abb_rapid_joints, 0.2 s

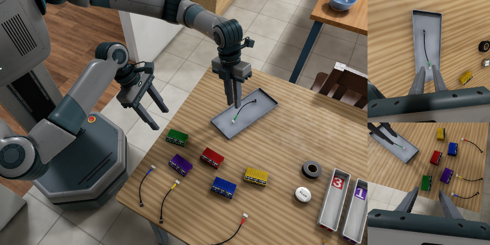R joints 76 -1 -76 100 -129 100 75, 593 162 122, 44 13 -89, 29 -96 0, 64. L joints 60 45 -44 84 -117 92 -71, 739 393 83, 29 -9 -95, 95 -10 30, 22. Torso joints 652. Camera 991 -184 866, -36 43 -83, 78 63 -2
T_ROB_R: MoveAbsJ [75.9,-1.0,-76.5,100.0,-129.4,99.8,74.7], vmax, fine, tool0;
T_ROB_R: g_MoveTo 63.7;
T_ROB_L: MoveAbsJ [60.3,45.5,-44.1,84.2,-116.9,92.1,-71.0], vmax, fine, tool0;
T_ROB_L: g_MoveTo 22.1;
Set_torso [652.4];

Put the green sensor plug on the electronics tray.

T_ROB_R: MoveAbsJ [75.8,-0.9,-76.6,99.9,-129.5,99.7,74.7], vmax, fine, tool0;
T_ROB_L: MoveAbsJ [61.2,47.7,-41.2,90.4,-114.5,97.9,-68.0], vmax, fine, tool0;
Set_torso [653.6];
